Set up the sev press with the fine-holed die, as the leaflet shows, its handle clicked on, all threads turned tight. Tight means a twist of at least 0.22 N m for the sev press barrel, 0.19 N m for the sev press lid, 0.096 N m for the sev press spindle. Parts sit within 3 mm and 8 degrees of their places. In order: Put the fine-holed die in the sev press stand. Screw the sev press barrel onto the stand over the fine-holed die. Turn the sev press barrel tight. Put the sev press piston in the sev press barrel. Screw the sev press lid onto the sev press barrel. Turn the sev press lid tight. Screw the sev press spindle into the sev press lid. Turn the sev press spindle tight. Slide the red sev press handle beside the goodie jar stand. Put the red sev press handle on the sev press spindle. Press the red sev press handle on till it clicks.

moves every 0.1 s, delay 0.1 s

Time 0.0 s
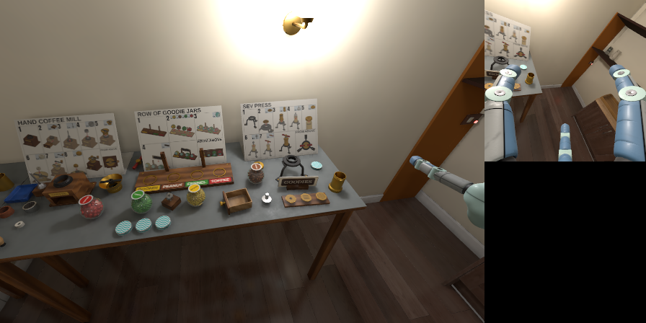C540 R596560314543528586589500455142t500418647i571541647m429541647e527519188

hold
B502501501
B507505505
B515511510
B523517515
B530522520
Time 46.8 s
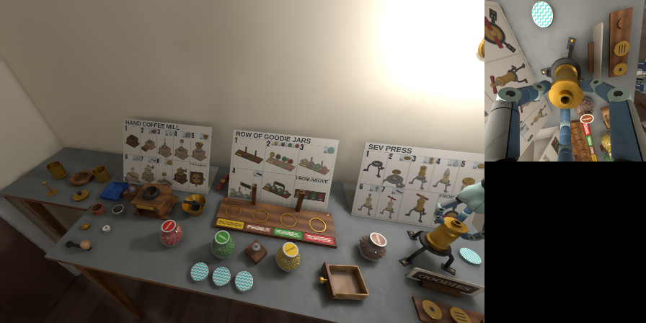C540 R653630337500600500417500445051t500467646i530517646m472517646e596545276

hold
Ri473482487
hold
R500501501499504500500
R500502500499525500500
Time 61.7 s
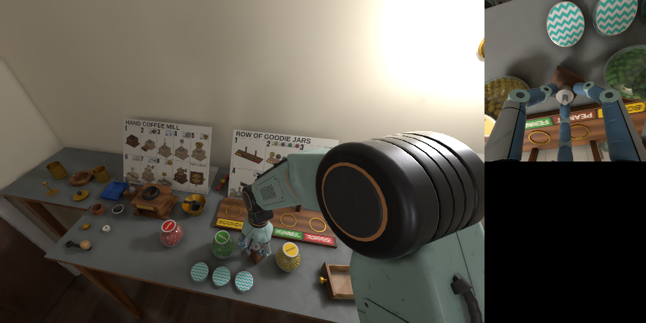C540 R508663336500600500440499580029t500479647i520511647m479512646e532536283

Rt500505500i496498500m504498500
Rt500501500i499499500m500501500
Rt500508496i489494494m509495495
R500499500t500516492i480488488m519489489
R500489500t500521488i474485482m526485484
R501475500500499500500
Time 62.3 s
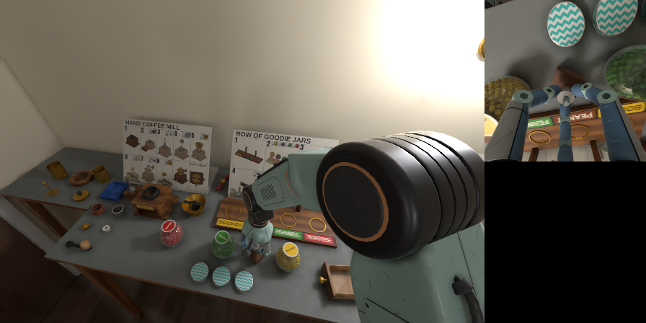C540 R508662336500600500440499580022t500483646i516510646m482510646e532536282

R507461500502496500500i475485484m524486485
R517452500505492501500
R531453502510489501500
R543459505516487501500
R549468510519485500500
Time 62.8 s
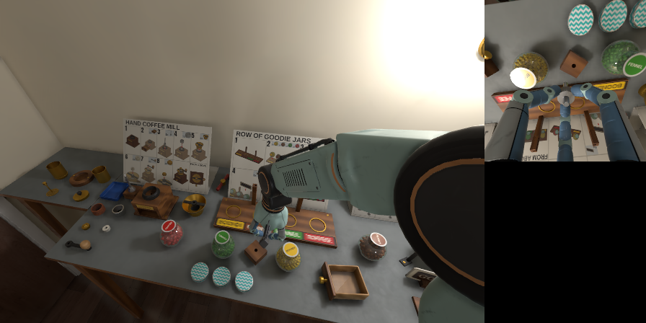C540 R518640337497599512430489571021t500483646i516510646m482510645e540524269

R551472516522485497500
R553477517522486493500
R555480515520486489500
R558483512516486486500
R559485509512486484500
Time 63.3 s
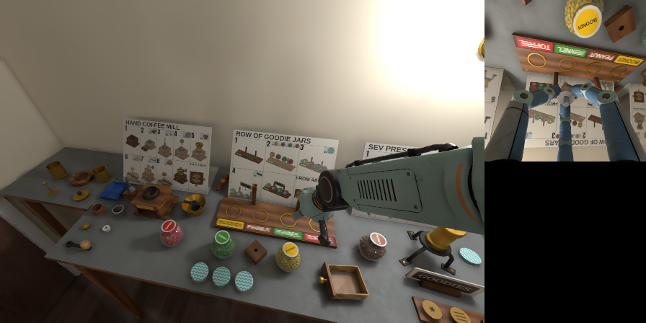C540 R547626346499588548412477541021t500483646i516510646m482510645e551515251

R561485507507486482500
R562486504501487482500
R564488501498488482500
R564489498496487482500
R564489495494486482500
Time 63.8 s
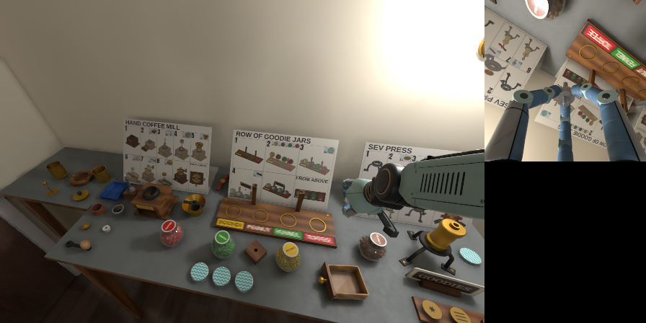C540 R581618349513582555401506515021t500483646i516510646m482510645e555514247

R563490493491487484500
R562492490485486488500
R562492488480485491500
R560493487477485497500
R559494486475485502500
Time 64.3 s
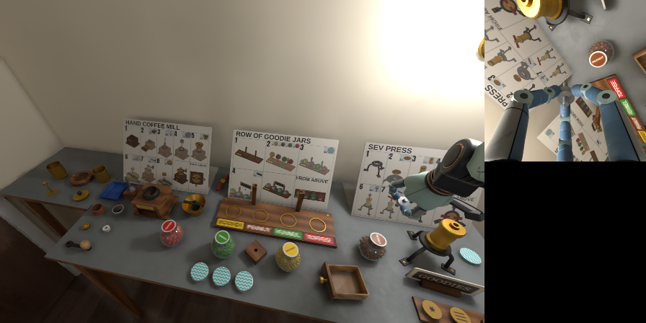C540 R615613343518591538405527481021t500483646i516510646m482510645e563517252

R558496486475484505500
R557498487478485508500
R554501492484487508500
R548505498489490506500
R534508500494493503500
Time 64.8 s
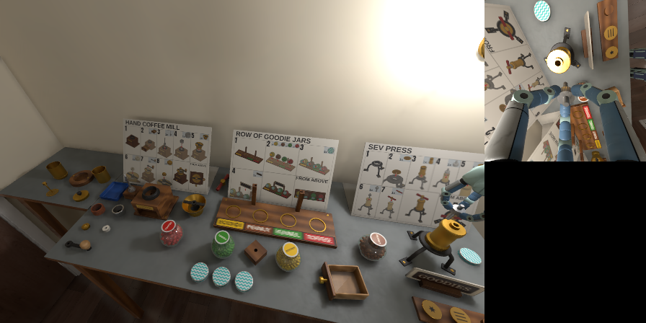C540 R645612336502600504414504449021t500483646i516510646m482510645e585532269

R522510500498495501500
R510506500
hold
hold
hold
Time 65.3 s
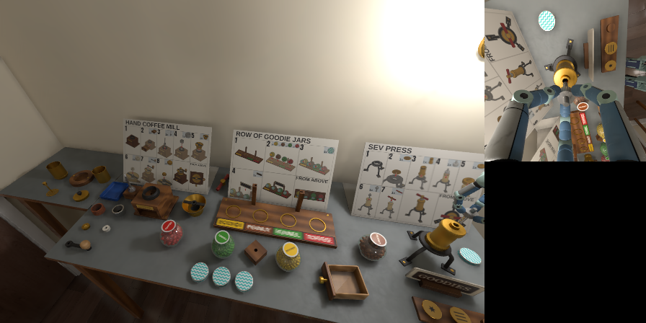C540 R653615336500600501417500444021t500483646i516510646m482510645e594541274

hold
R500502500
R500505500
R500507501
R499508501
R499508500
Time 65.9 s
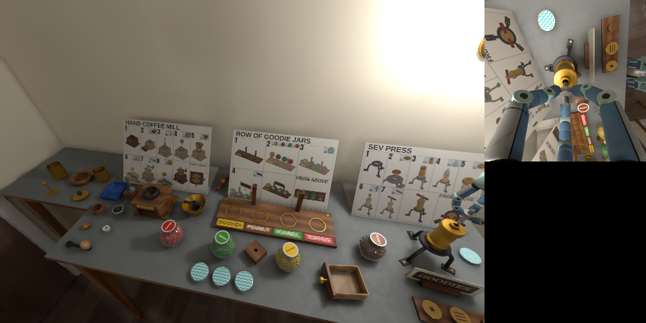C540 R653617337500600501417500444021t500483646i516510646m482510645e594542274

R500505500
R500502500
hold
hold
R500501500499525500500
R500502500499550499500
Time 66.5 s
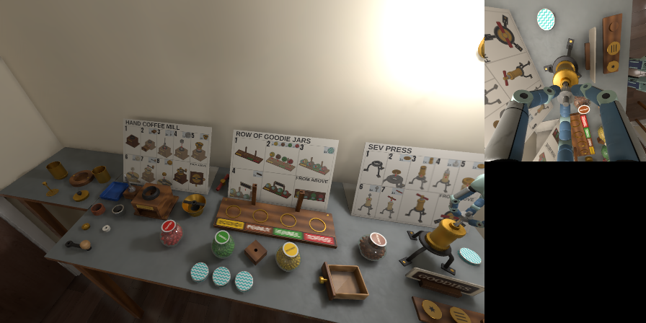C540 R653619337500600501417500444021t500483646i516509646m482510645e594542274

R500502499499558499500
R500501499500559500500
R500501499500559500500
R499501500499558499500
R499502500499558499500
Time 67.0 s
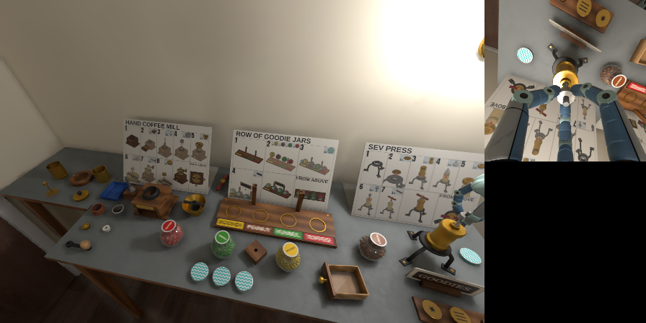C540 R653619336500600500410500544021t500483646i516509646m483510645e594542274

R499502500500560499500
R499501500500559500500i475487485m524485485
R499501501500560500500
R499502501499559500500
R499501501499560499500
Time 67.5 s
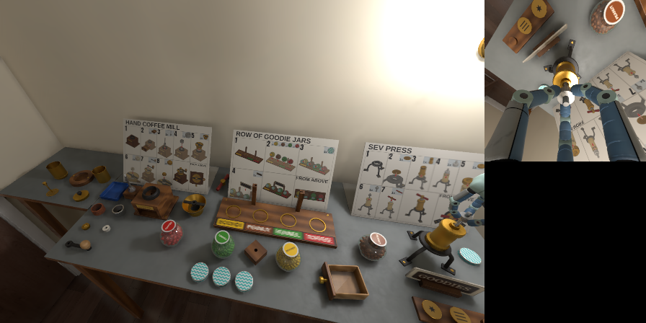C540 R653619336500600500500500600021t500483646i516509646m483510645e594541274

R499501501500559499500
R499502501500560500500
R500501501500560500500
R500501502500559500500
R500502502500559499500
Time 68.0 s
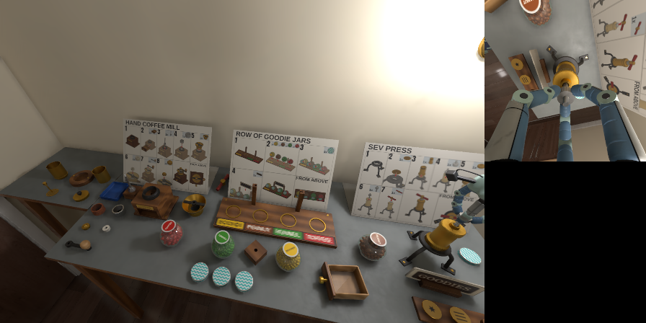C540 R652620337500600500590500543021t500483646i516510646m482510645e594542275

R501502501500558499500
R501501501500558500500
R501501501500559500500
R501502501500560500500
R501502501500560499500
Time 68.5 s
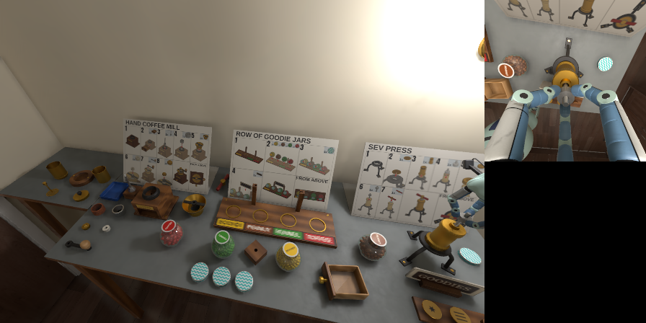C540 R653620337500600500578500437021t500483646i516510646m482510645e594542275

R501501501500559499500
R501501500500559500500
R501502500500560500500
R501502500500555499500
R501501500500535499500
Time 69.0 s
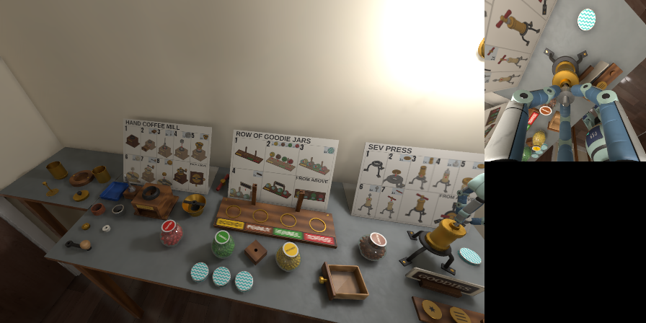C540 R653621337500600500477500403021t500483646i516510646m482510645e595543275

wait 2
R500501501500500500500
hold
Rt500515492i481489489m519488489
Rt500505498i493496497m507496497
R501500500500499500500t500499500i501500500m499500500
R500500500500494500500t500497500i502501500m497501500
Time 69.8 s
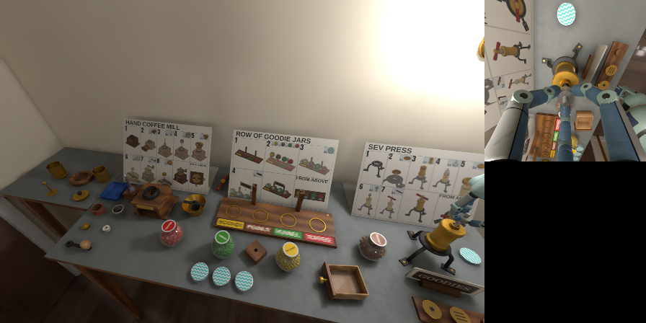C540 R653621337500600500448500414022t500483646i516510646m482510645e595543275

R499501500500486500500t500495500i504502500m496502500
R499501500500469501500t500493500i505502500m495503500
R499500499500453501500t500494500i505502500m497502501
R500499499500446500500i503501500m500501501
R500499500500444500500
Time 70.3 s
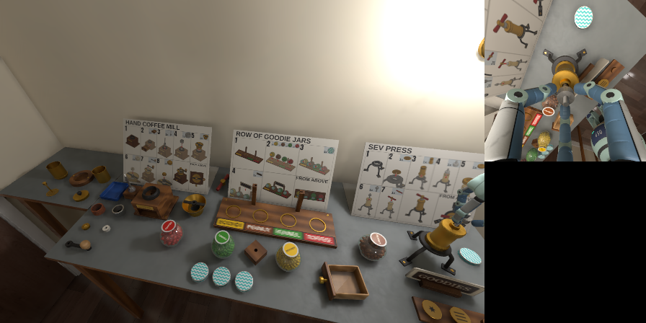C540 R653621337500600500491500400035t500475646i522513646m476513646e595543275

R500500500500443501500
R500500500500443501500
R500500500501444501500
R500500500501443501500
R500500500500444501500
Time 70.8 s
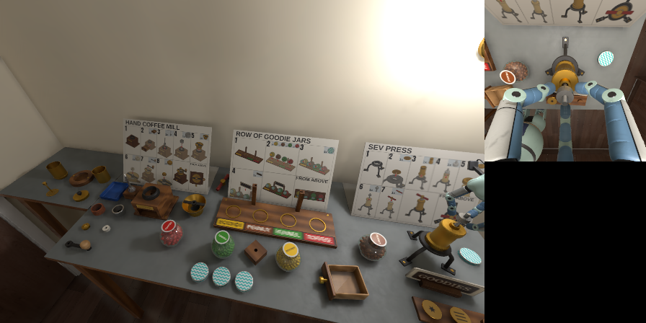C540 R653621337500600500583500445036t500474646i523513646m478513647e594542275

R500500500500444500500
R500500500500443500500
R500500500500443501500
R500500500500443501500
R500500500500445501500
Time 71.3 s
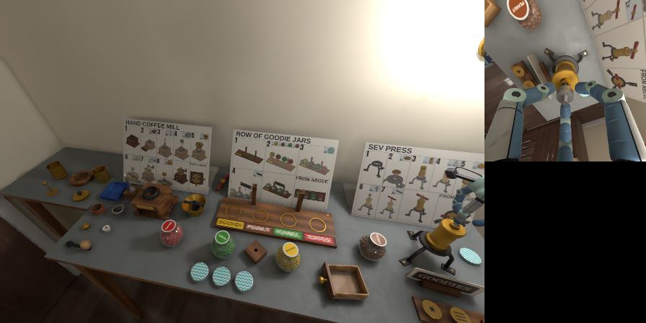C540 R653621337500600500588500548036t500474646i523513646m478513647e595542275

R500500500500445501500
R500501500500444500500
R500500500500444500500
R500500500500444501500
R500500500500444501500
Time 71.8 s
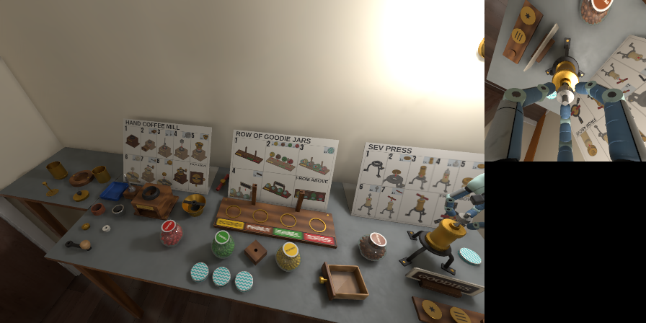C540 R653621337500600500500500600036t500474646i523513646m478513647e594542275

R500500500500443501500
R500500500500444500500
R500500500501444500500
R499500500500443501500
R500500500500444501500t500504500i496498500m504497500
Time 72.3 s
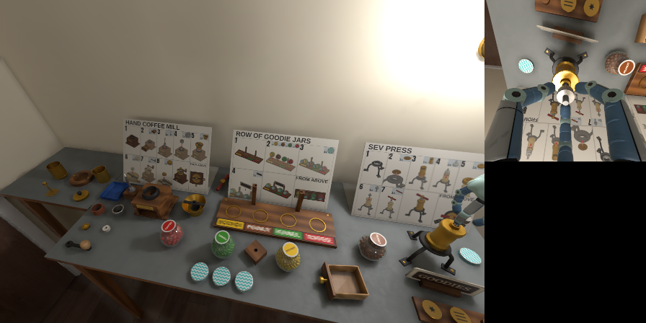C540 R653621337500600500412500548036t500474646i523513646m478513647e594542275

R500500501500444501500
R500500500500446500500m504497500
R500500500501458500500t500504501i496498501m504497500
R500500500501473500500m504498500
R500500500500487500500t500504500i496497500m505498500
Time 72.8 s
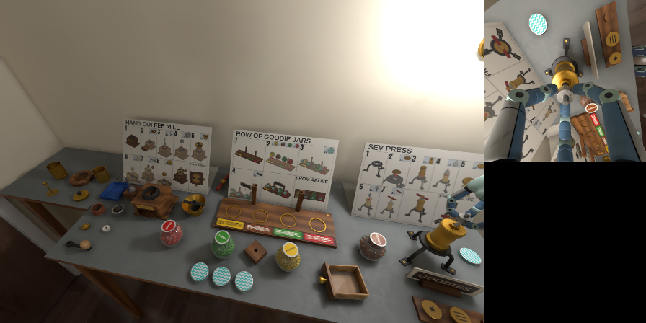C540 R653621337500600500411500455027t500478646i519511647m482510647e595542275

Rt500501499i498498499m502500499
Rt500509496i488492494m512494494
R500500500500500500500t500516492i479487487m521489487
R500500500500504500500t500516492i479487487m522489487
R500500500500525500500t500514493i481488488m520490489
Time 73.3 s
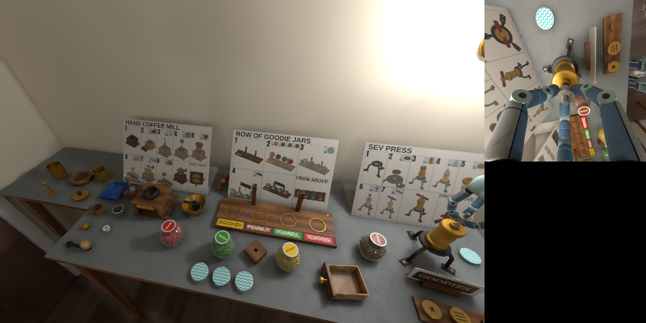C540 R653621337500600500416500445022t500481646i517510647m484508646e594542275

R501500499500547500500
R501500499500557499500t500515493i479488488m520489489
R500500499499558499500t500517492i477487486m523488486
R500500499500559500500t500519490i474485483m525487483
R500500499500560500500t500520489i473485482m526486482
